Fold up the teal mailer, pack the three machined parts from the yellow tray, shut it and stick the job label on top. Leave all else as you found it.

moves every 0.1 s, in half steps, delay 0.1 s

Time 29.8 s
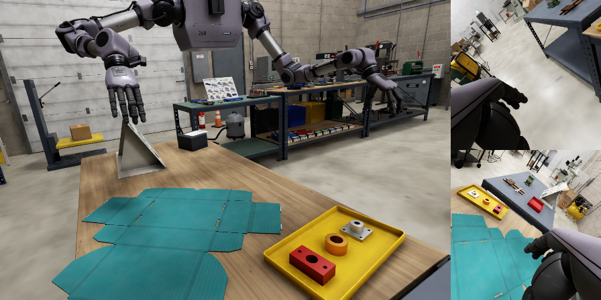C517 R436523424500600500548500412096t515488623i526605624m505606625r484606622l460602603e364459499 L646543493500600500452500588096t515512623i526395624m505394625r484394622l460398603e581506573

hold
Lt507496501i500497499m500499500
Lt537474501i501491496m500491499r500496499
Lt558443487i503475486m500478495r499486495l499495497
Lt552417467i504468477m500461482r497472485l498490493
Lt513410453i503471477m500464479r497469480l496483486
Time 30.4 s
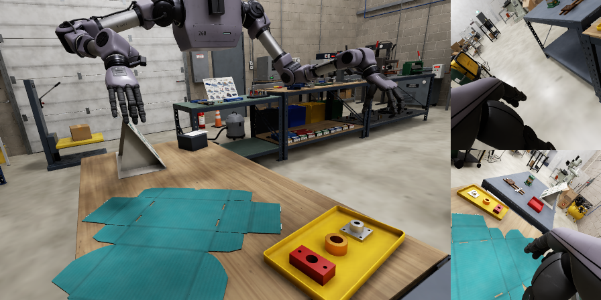C517 R436523424500600500548500412096t515488623i526605624m505606625r484606622l460602603e364459499 L646543493500600500452500588083t563478620i528380618m505379623r483385619l460396602e581506573

Lt487436463i502482482m500480487l496483484
Li501492492m500490492r499488488l498490489
Li500497496m500496496
Lt491495497i500498497r500497497l500500499
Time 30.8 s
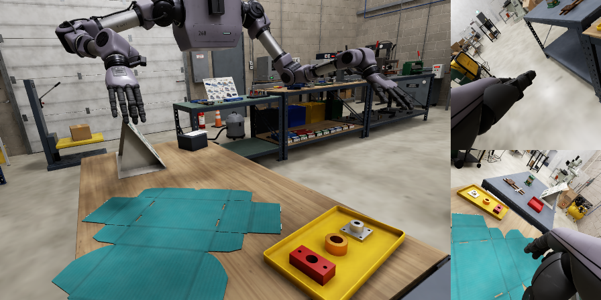C517 R436523424500600500548500412096t515488623i526605624m505606625r484606622l460602603e364459499 L646543493500600500452500588032t562400577i530358599m505348604r480357599l456379587e581506573

Rt507504501i500503499m500501500 Lt494496498m500498497l500500499
Rt537527501i501509496m500509499r500504499 Lm500497497l500500499
Rt558557487i503525486m500522495r499514495l499505497 Ll499497496
Rt552583467i504532477m500539482r497528485l498510493
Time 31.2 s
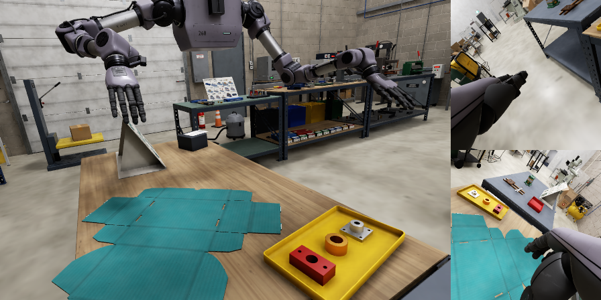C517 R436523424500600500548500412096t526494625i526608623m505608625r484607622l460602603e364459499 L646543493500600500452500588029t556396574i530357597m505348604r480355597l457382590e581506573

Rt513589453i503529477m500536479r497531480l496517486 Lt501500500m500498498
Rt487564463i502518482l496517484 Lm500500499
Ri501508492m500510491r499511490l498510489 Lm500500499
Rt487511495i500503496r499505494 Lm500499498
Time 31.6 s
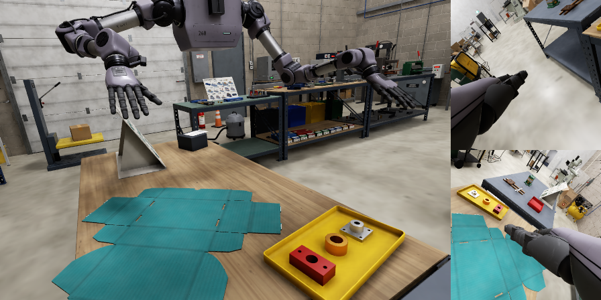C517 R436523424500600500548500412039t572591581i530640602m505650605r480639603l457618591e364459499 L646543493500600500452500588030t557396574i530357597m505346601r480355598l456380589e581506573

Rt491505498i500502497 Lm500499498
R500494500t494503498r500502498l500500499e500494500 L500494500t499500500m500498497
R500482500l500500499e500482500 L500482500e500482500
R500466500t499501499l499503496e497452495 L500466500e500468500
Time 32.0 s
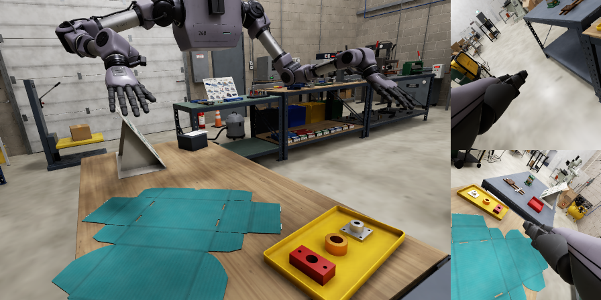C517 R436523424500600500548500412030t556603575i530643597m505653602r480644597l456619589e364458499 L646542493500600500452500588028t556396574i530357597m505349605r480355598l456380588e581505573

R500454500e495418482 L500454500e502458499
R498446501e498418483 L500448500e503456501
R498450501e501442493 L500450500e502456499
R498454501e500456500 L500454500e500456500
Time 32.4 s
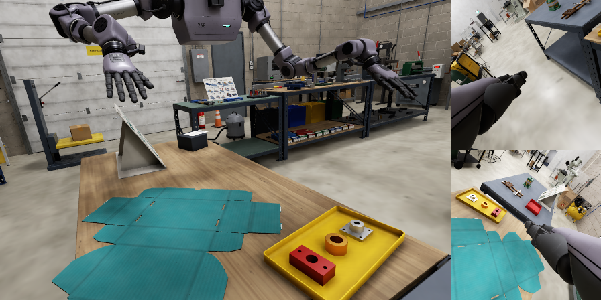C517 R436512423499600500548501412029t555604574i530643597m505653602r480645597l456620588e363441496 L646531493500600500452500588028t555396574i530357597m505349605r480355598l456380588e582494573

R498462501e500476509 L500462500e499456498
R498474501e504514521 L499478498e497468499
Re504522516 L500494500
Re502508504
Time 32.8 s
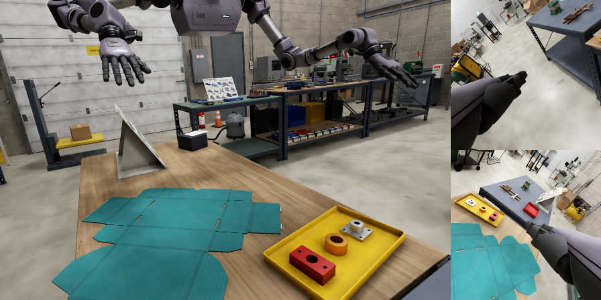C517 R436505424500600500548500412029t555604574i530643597m505653602r480645597l456620588e364441499 L646525493500600500452500588028t555396574i530357597m505349605r480355598l456380588e581487573

Re499500498
hold
hold
R502522517504486503500 L486514507503516501500
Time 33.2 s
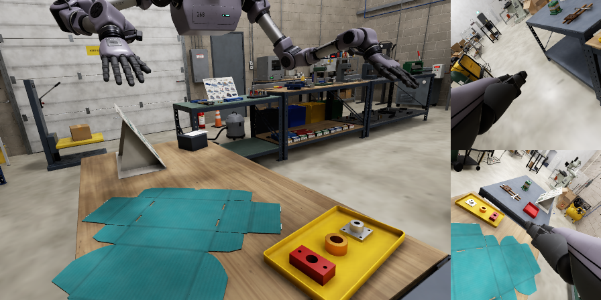C517 R436505424500600500548500412029t555604574i530643597m505653602r480645597l456620588e364441499 L646525493500600500452500588028t555396574i530357597m505349605r480355598l456380588e581488573

R504544534510470506500 L471528513505530502500
R505552542511464508500 L464534518505534502500
R506550539508464507500 L465534515505536502500
R505552540508466507500 L465534515506536504500
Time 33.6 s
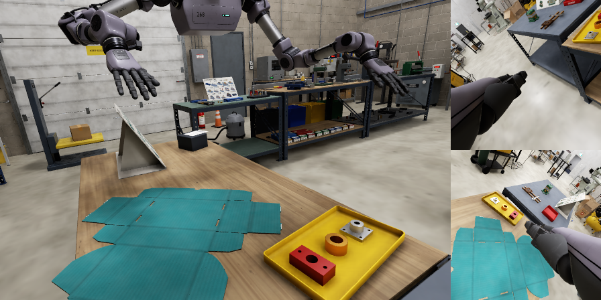C517 R437516432494600506568508427029t555604574i530643597m505653602r480645597l456620588e367454505 L639532496500600504475496597028t555396574i530357597m505349605r480355598l456380588e580489576

R505554542509466509500 L465534515506536504500
R507552541510464511500 L465534515507536501500
R506550539507464510500 L466534517507534501500
R505550540507464510500 L463534516507534501500
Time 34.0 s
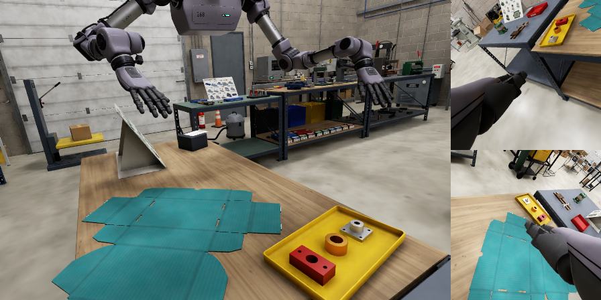C517 R437526440486599509582517445029t555604574i530643597m505653602r480645597l456620588e372465510 L632538499500600509498491600028t555396574i530357597m505349605r480355598l456380588e580489577

R505552545506464513500 L463534516506536499500
R506552544506464513500 L464534513506536499500
R507550541504466512500 L465532515506534499500
R506550539504466512500 L462534514506534499500
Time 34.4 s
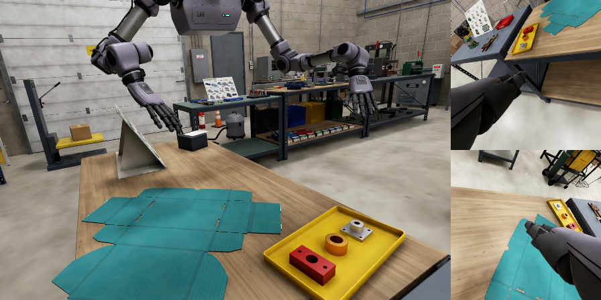C517 R438538451474596507592527473029t555604574i530643597m505653602r480645597l456620588e384481519 L624546503504599514528486595028t555396574i530357597m505349605r480355598l456380588e576491577

R506552544504466512500 L463534516506536499500
R506552544502466513500 L465534515505536497500
R505552545500466513500 L465534515505534497500
R505552545500464513500 L463534516505534497500
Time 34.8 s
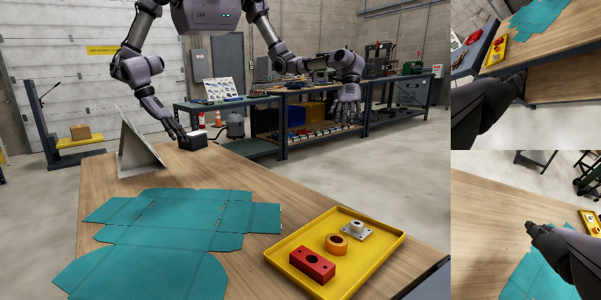C517 R439548459465594502594535495029t555604574i530643597m505653602r480645597l456620588e394489526 L617553506510598515550482585028t555396574i530357597m505349605r480355598l456379588e573493576

R505552545500464513500 L463532516505536497500
R506552544500466513500 L463532516507536496500l500500499
R506552544497466513500 L463534516504534496500
R505550545497464513500 L463534516504534496500
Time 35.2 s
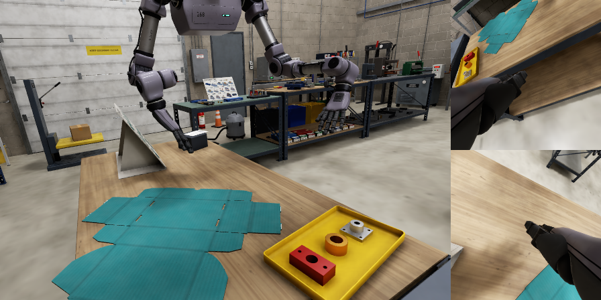C517 R439560468457590491588544520029t555604574i530643597m505653602r480645597l456620588e407497536 L609560509516597516570477567028t555396574i530357597m505349605r480355598l456380588e568495573

R504548543497468513500 L462534517504534496500l499497496
R504528525497480508500 L462534514504536494500
L463534516504536494500
L462534517504534494500
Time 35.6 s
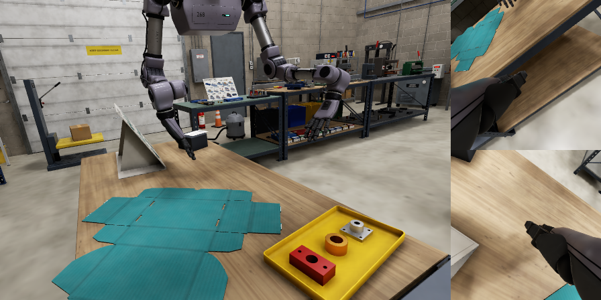C517 R440568475454587480579550535029t555604574i530643597m505653602r480645597l456620588e418499546 L600569513525596512586472543028t555396574i530357597m505349605r480355598l456380588e559497572

R499500498 L465530515502532495500
L479520511501522497500
L495506503
hold
